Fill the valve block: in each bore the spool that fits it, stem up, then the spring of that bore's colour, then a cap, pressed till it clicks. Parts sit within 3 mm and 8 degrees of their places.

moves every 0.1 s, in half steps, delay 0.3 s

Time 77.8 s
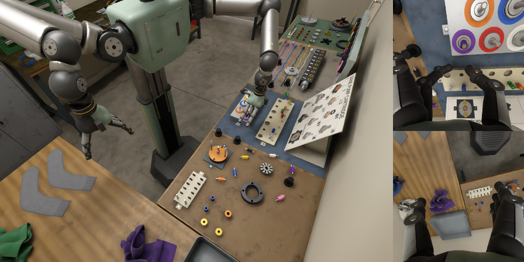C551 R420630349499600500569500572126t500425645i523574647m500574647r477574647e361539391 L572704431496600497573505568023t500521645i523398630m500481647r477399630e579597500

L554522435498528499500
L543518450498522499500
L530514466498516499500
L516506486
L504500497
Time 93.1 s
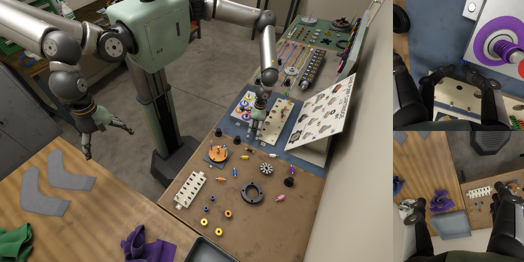C551 R420630349499600500569500572126t500425645i523574647m500574647r477574647e361539391 L570722429496599487533514594012t500516645i523398630m500486647r477398629e577612503

L489500499
L496496500e500494496
L502488501e502488496
L505466503t500500501
L503452504
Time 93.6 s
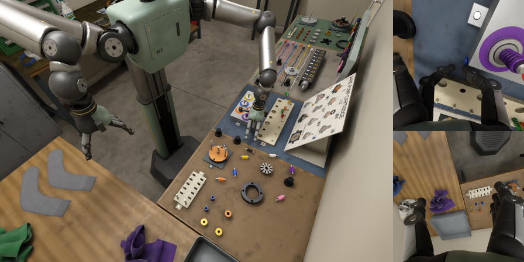C551 R420630349499600500569500572126t500425645i523574647m500574647r477574647e360539391 L567722428496599487533514593012t500515644i523398630m500486647r477398629e577612502

L499464502
L498488504
hold
hold
L500500509510512503500t500501500m500499500
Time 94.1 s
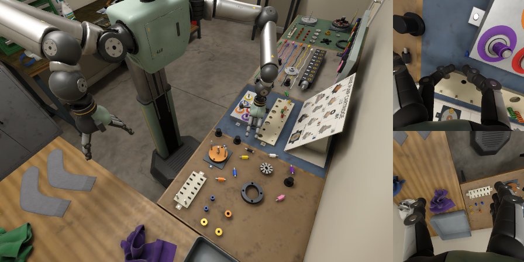C551 R420630349499600500569500572126t500425645i523574647m500574647r477574647e360539391 L568714428496599487533514593012t500516645i523398630m500486647r477398629e578608503

L497502516517522506500t500505500m500495500
L494500517521526508500t500508500m500492500
L495502520522526506500t500508500m500492500
L496500518522526506500
L496500518520526505500
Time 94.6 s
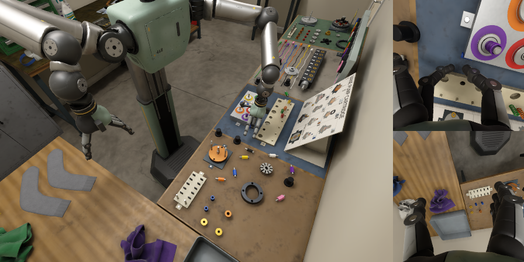C551 R420630349499600500569500572126t500425645i523574647m500574647r477574647e360539391 L567715431491600498544506589018t500519645i523398630m500483647r477398629e577607497

L496500512512516504500
hold
hold
hold
hold
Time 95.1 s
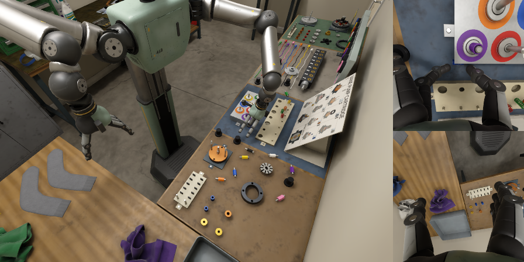C551 R420630349499600500569500572126t500425645i523574647m500574647r477574647e360539391 L566715434488598513559496581029t500524645i523398630m500477647r477398629e575606488

L499510502500498500500
L498522504500496500500
L498528504
L498524504
L499518502
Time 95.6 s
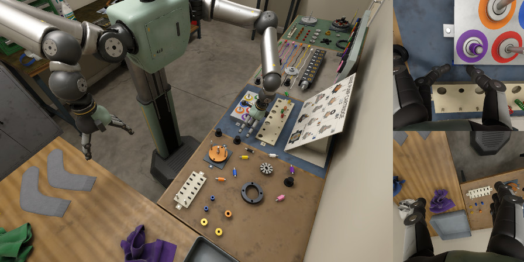C551 R420630349499600500569500572126t500425645i523574647m500574647r477574647e360539391 L566718435488598513558496582029t500524645i523398630m500477647r477398629e574608488

L499512502t500499500m500502500
L499508502
hold
L502504505
Lt500497500e498496490
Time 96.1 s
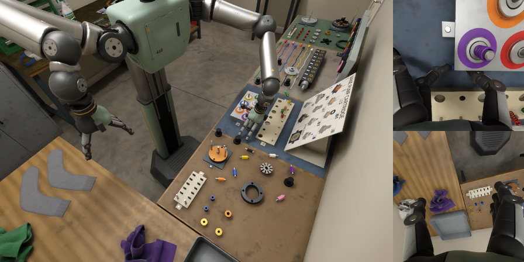C551 R420630349499600500569500572126t500425645i523574647m500574647r477574647e360539391 L566722434488598513558497582027t500524645i523398630m500479646r477398629e573611487

Lt500494500m500504501
Lm500508501
Lt500494500m500509501
Lt500498499m500502499
Lt500497498i500501501m500503498r500504503
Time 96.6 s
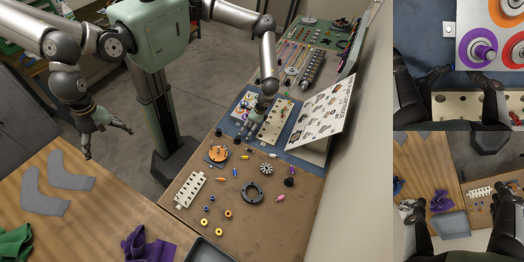C551 R420630349499600500569500572126t500425645i523574647m500574647r477574647e361539391 L566722434488598513558497582022t500520645i523398630m500480647r477398629e573610486

Li500503502r500505504
Lt500496499i500503503m500506499r500505504
Lr500503503
Li500504503r500503503
Li500503502r500504503
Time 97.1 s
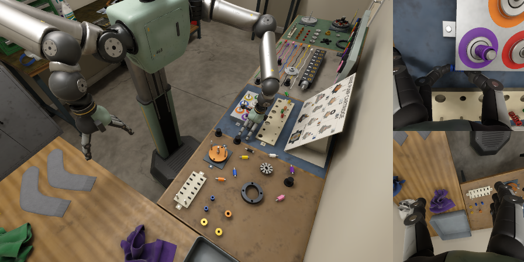C551 R420630349499600500569500572126t500425645i523574647m500574647r477574647e361539391 L566722434488598512558497582020t500518644i523401633m500480646r477402633e573610487

hold
Li500503502
hold
L501502507
L501498507
L499484506
L502470501
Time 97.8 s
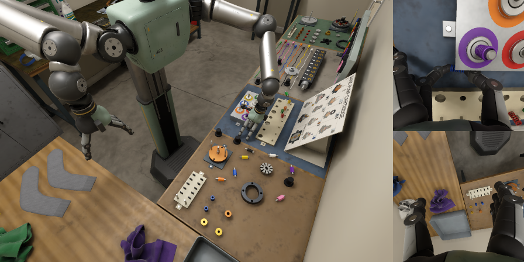C551 R420630349499600500569500572126t500425645i523574647m500574647r477574647e361539391 L566722434488598512558497582019t500518645i523406636m500480646r477407636e573610487

L512468488500498500500
L524474478500496500500
L530488470500494500500
L536498464500494500500
L534504468500494500500
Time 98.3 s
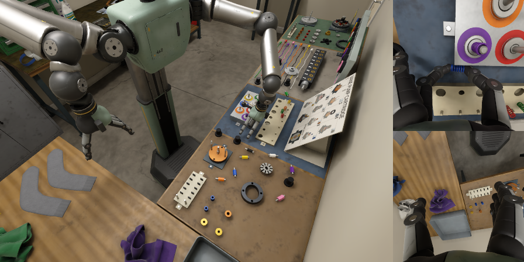C551 R420630349499600500569500572126t500425645i523574647m500574647r477574647e360539391 L569716432488598513556496583019t500518645i523407636m500481647r477407636e573607486

L529504472
L518502486498498499500
hold
hold
hold
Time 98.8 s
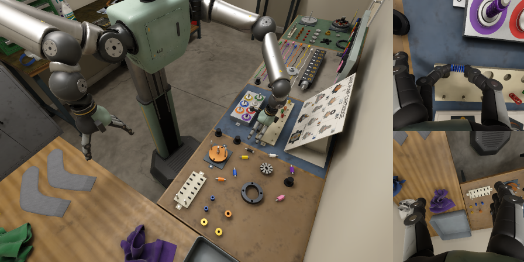C551 R420630349499600500569500572126t500425645i523574647m500574647r477574647e360539391 L577717423487598512553497585019t500518645i523407636m500481647r477407636e569608477

hold
hold
L502506501
L504514500
L504512502
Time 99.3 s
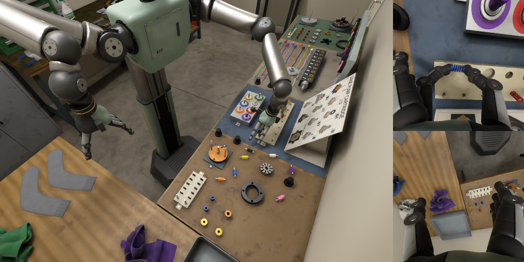C551 R420630349499600500569500572126t500425645i523574647m500574647r477574647e360539391 L577717424487598512553497585019t500518645i523407636m500481647r477407636e569608477

L501508503t500498500m500504499
Lt500499500m500501500
L500506504502500501500t500500499m500499501
Lt500501500m500498501
Lm500498501
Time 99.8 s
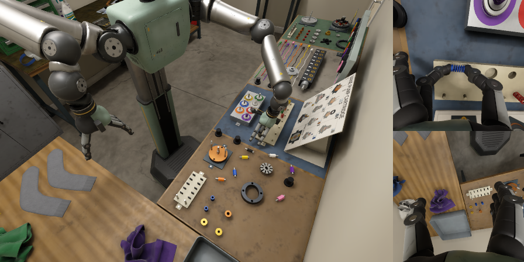C551 R420630349500600500569500572126t500425645i523574647m500574647r477574647e360539391 L577719423487599511553497585018t500518645i523407637m500482646r477407636e568610476

L500506504t500501500m500497501
Lt500503500m500494501
Lt500508500i500497498m500490501r500497498
Lt500509499i500494495m500489501r500494496
Lt500509500i500493494m500489502r500493495
Lt500507500i500494495m500491502r500494495
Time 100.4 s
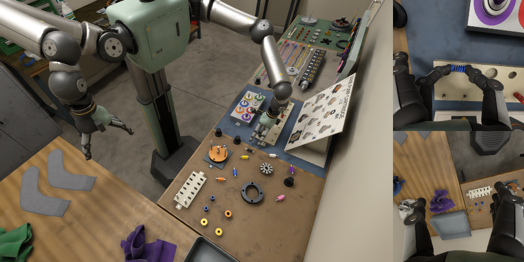C551 R420630349499600500569500572126t500425645i523574647m500574647r477574647e361539391 L577719423487598512553497585022t500521645i523406636m500481645r477406636e568610475

Lt500505500i500495496
Lt500501500m500497501
Lt500497500i500502502m500502501r500500499
Lt500496500i500505504m500502500r500501500
L498504504500500500500i500506505r500501501
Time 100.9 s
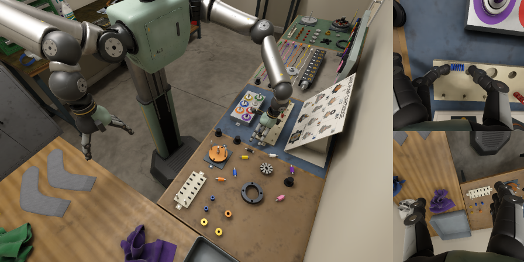C551 R420630349499600500569500572126t500425645i523574647m500574647r477574647e360539391 L578719423487598512553497585036t500530645i523398629m500476645r477400632e568610475

Li500506505m500501500
L499496506t500498500r500499499
L499486506i500504503
L498468504t500498500i500502501m500502500
L499458502t500500501i500492493m500498501r500494495
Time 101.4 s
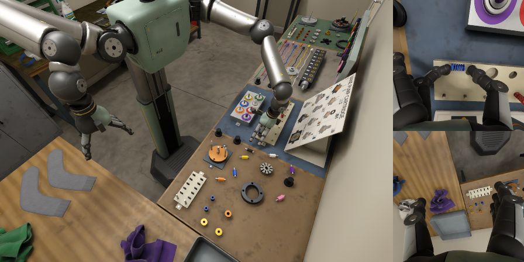C551 R420630349499600500569500572126t500425645i523574647m500574647r477574647e360539391 L578719423487598512553497585031t500526644i523404635m500478645r477403634e568610476

L499468502
Lt500501500
hold
hold
L500500504496486504500t500498500m500501500
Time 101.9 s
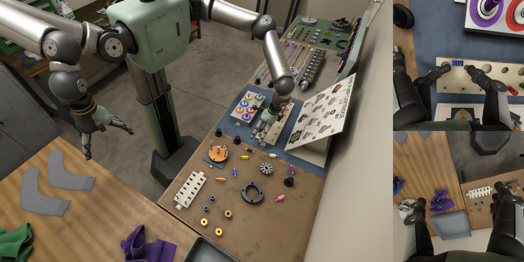C551 R420630349499600500569500572126t500425645i523574647m500574647r477574647e360539391 L578712423487598512553497585031t500526645i523400631m500477646r477398630e570606478

L501500507494472508500t500499500m500500501
L503498508493466510500t500497499i500502502m500504499r500501501
L501498507490466511500t500499500i500499500m500501500r500500499
L501500507490466511500
L502500505491466509500t500498500i500502502m500503500r500501501
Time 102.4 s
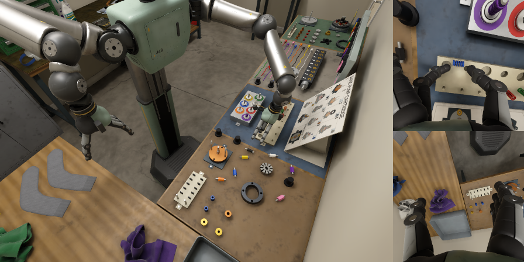C551 R420630349499600500569500572126t500425645i523574647m500574647r477574647e360539391 L578712423480598506538502593030t500525645i523398629m500477647r477398629e572608483

L502500505493466510500t500500501i500501500m500500501r500498498e510508534
L499500506490466511500t500499500m500501500
L499500506490468511500t500497499i500502502m500503499r500499499
L498502508491468509500t500499500i500498499m500501500r500497497
L499500506491466509500t500498499i500501501m500504499r500498498
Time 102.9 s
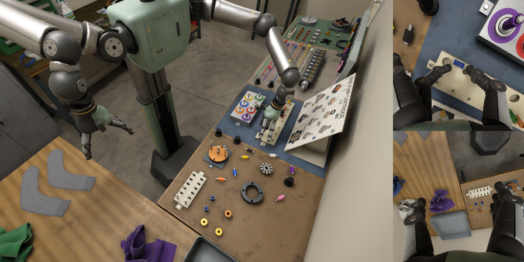C551 R420630349499600500569500572126t500425645i523574647m500574647r477574647e360538391 L578712424472596492509511599027t500524645i523399631m500479647r477400632e576611495

L499500506492466512500i500503503r500499499
L500500504492466512500t500500501i500499499m500499500r500496496
L500500504491468509500t500500501r500496496
L499500506491468509500m500497501r500496496
L499500506491466509500
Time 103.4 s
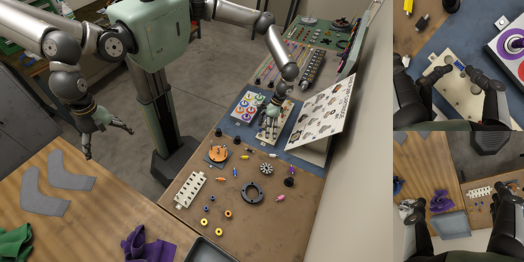C551 R420630349499600500569500572126t500425645i523574647m500574647r477574647e360538391 L578712425468591475476518596021t500522644i523400631m500483646r477402633e577616508

L499500506490466511500
L499498506490466511500
L499500506491466509500
L497500505491466509500r500496496
L497500505493468510500
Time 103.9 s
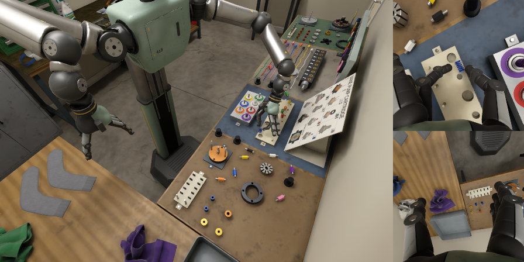C551 R420630349499600500569500572126t500425645i523574647m500574647r477574647e360538391 L578713425471586458446521582024t500522645i523397629m500480647r477402634e576621522

L498500504492468512500e491510536
L498500504490466511500
L497500505491468509500
L497498505496480504500r500496497
L499498502497494501500
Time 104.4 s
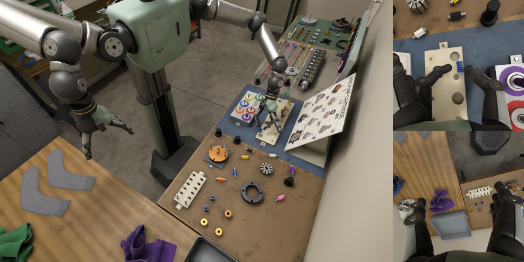C551 R420630349499600500569500572126t500425645i523574647m500574647r477574647e361539391 L578713426479579443420520556024t500522645i523397629m500480647r477403634e574624534

hold
L499500502r500496496
hold
Lr500496497
L496498503
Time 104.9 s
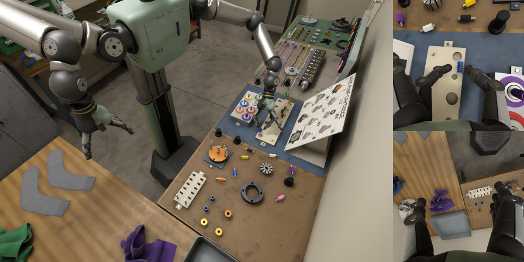C551 R420630349499600500569500572126t500425645i523574647m500574647r477574647e361538391 L579713426482577439415519549024t500522645i523397629m500480647r477400632e573625537

hold
Lr500499499
hold
hold
L499510502
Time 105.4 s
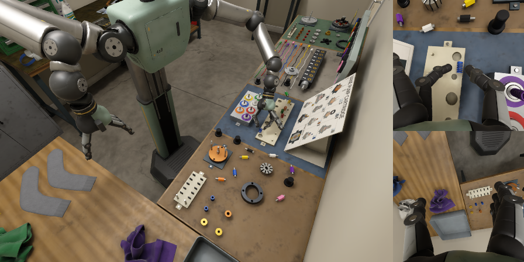C551 R420630349499600500569500572126t500425645i523574647m500574647r477574647e361539391 L578713426482577439415519549024t500522645i523397629m500480647r477397629e573625537

L500520500500498500500t500499500
L500526500m500501500
L499526502t500498500
L498522504t500498499i500501501m500503499
L497512501t500497499i500504503m500504499r500504503
L500504500t500499500i500501500m500501500r500500499
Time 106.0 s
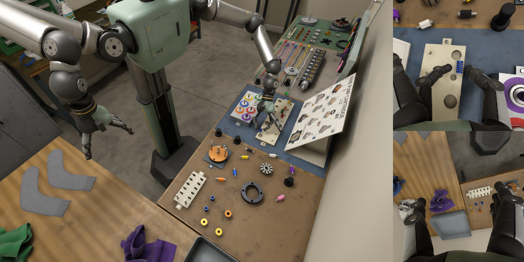C551 R420630349499600500569500572126t500425645i523574647m500574647r477574647e361539391 L578719426483577439414519548022t500521645i523397629m500480646r477398629e572628535

Lt500498500i500502502m500503500r500502502
Li500503502m500502500r500503502
Li500504503r500503503
Li500505504r500506504
Li500504503r500504504
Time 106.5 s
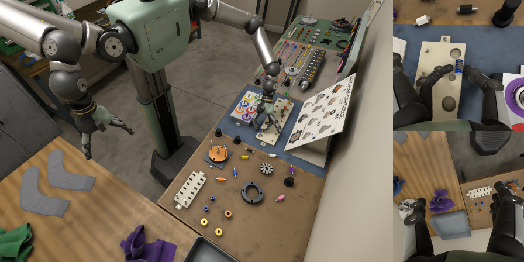C551 R420630349499600500569500572126t500425645i523574647m500574647r477574647e361539390 L579720426483577439414519548018t500519645i523400631m500483646r477399631e572629535

Lr500504503
Li500503502r500503502
Lr500499499
hold
hold
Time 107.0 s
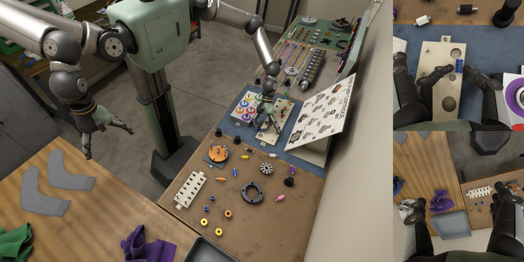C551 R420630349499600500569500572126t500425645i523574647m500574647r477574647e361539390 L579720426483577439414519548017t500518644i523406636m500483646r477407637e572629535

hold
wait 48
L498500504
hold
L498496504
L498488504
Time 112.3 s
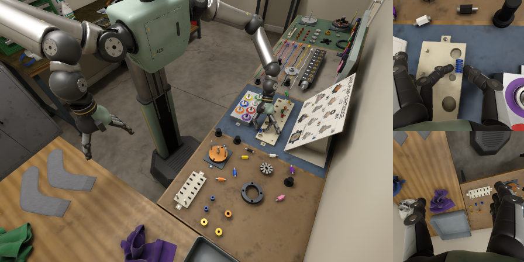C551 R420630349499600500569500572126t500425645i523574647m500574647r477574647e361539390 L579720426483577439414519548017t500518644i523407636m500483646r477406636e572629535

L499478502t500498499m500503499
L500468500
L497460501t500500501i500491493m500499501r500491493e509478504
L499460502t500497501m500502501
L499464502
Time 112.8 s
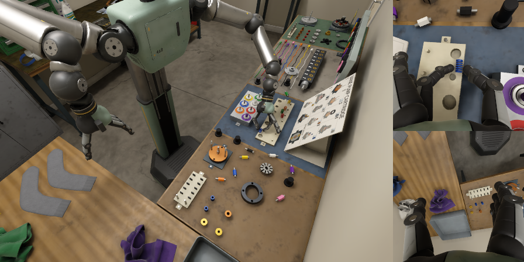C551 R420630349499600500569500572126t500425645i523574647m500574647r477574647e361539391 L579717426483577439414519548015t500517644i523407636m500485646r477406636e572627536

L499478502t500496500m500504500
L499492502t500498499m500503499
Lt500497499i500503503m500504499r500501500
Lt500499500i500499499m500502500r500498498
Lt500498499i500501501m500503499r500499499
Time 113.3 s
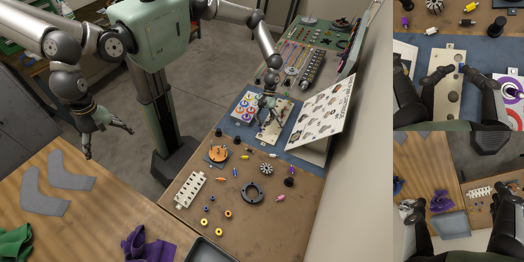C551 R420630349499600500569500572126t500425645i523574647m500574647r477574647e361539391 L578709426483577439414519548009t500514645i523398630m500487646r477399631e573623538

Lt500498500i500503502r500499499
L499502502t500505501i500499499m500494501r500496496
L500510500500502500500t500509501m500490501
L500518500t500510501m500489502r500496496
L499522502
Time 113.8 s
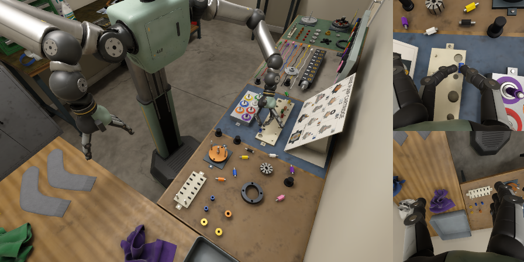C551 R420630349499600500569500572126t500425645i523574647m500574647r477574647e361539391 L579709426483577439415519548007t500514644i523400631m500488646r477402633e573623538

L498524504m500497500
L498524504r500493494
L499522502t500499500m500501500
L499522502m500501500r500496496
L499518502
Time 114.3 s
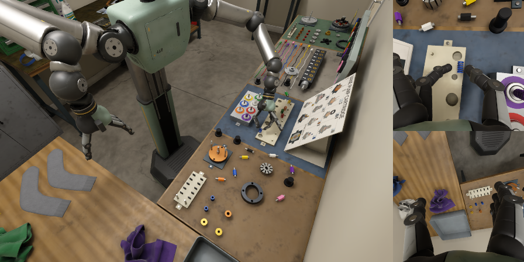C551 R420630349499600500569500572126t500425645i523574647m500574647r477574647e361539391 L578716426482577439415519549024t500522645i523398630m500480647r477400632e573626536

L499512502t500495498i500502502m500506498r500502501
L499506502t500498500i500499500m500502500r500498498
Lt500497499i500501501m500504499r500497497
Lt500501501i500499499m500499501r500493494
Lr500496496
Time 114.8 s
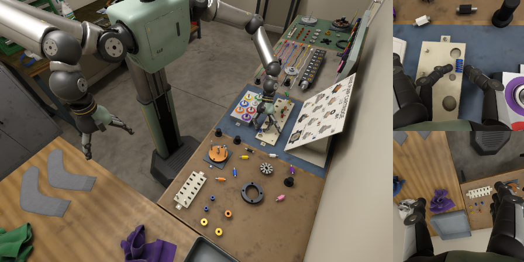C551 R420630349499600500569500572126t500425645i523574647m500574647r477574647e361539391 L579720426482577439415519549018t500519644i523398630m500483646r477402633e572628535

Lt500497500
Lt500495500r500498498
hold
Lt500499500m500501500
Lt500498499i500499499m500506499r500498498
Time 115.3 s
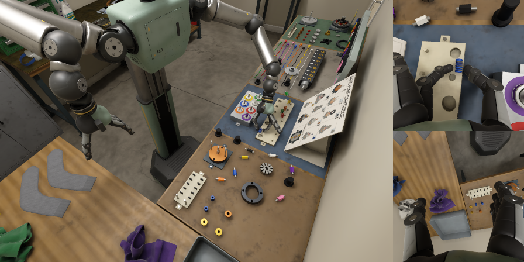C551 R420630349499600500569500572126t500425645i523574647m500574647r477574647e361539391 L579720426482577439415519549016t500516645i523400631m500482646r477401632e572628535

Li500502501m500506498r500501501
Li500503503r500503502
Li500503502r500503502
Lt500497499i500501501m500504499
Lr500505503
